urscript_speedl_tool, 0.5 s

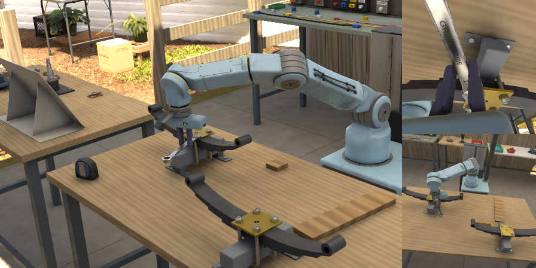R -104 701 1695, 1 100 0, -89 1 45, 18. Camera 824, -3 37 93, 100 7 0

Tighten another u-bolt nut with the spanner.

speedl(in_tool([-0.011, 0.049, 0.000, 0.00, -0.01, 0.72]), a=5)
rq_move(255)
